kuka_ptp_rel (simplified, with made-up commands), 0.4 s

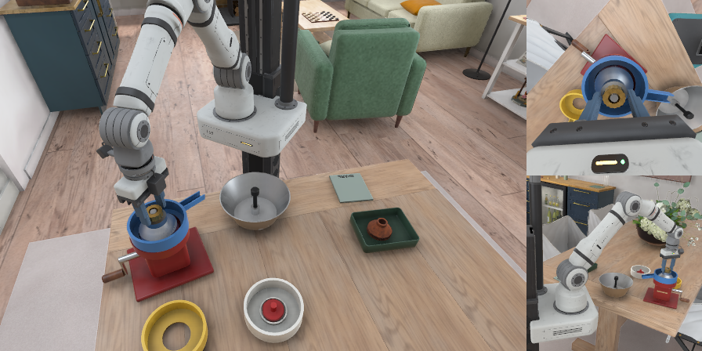R joints -14 36 86 0 58 97, 641 143 204, -1 0 -100, -99 -12 1, 48. Torso joints 485. Base. Camera 972 600 756, -67 -35 -66, -47 88 0

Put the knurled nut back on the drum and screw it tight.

PTP_REL {A1 -0.18, A2 -0.03, A3 -0.05, A4 -0.39, A5 0.21, A6 -47.17}
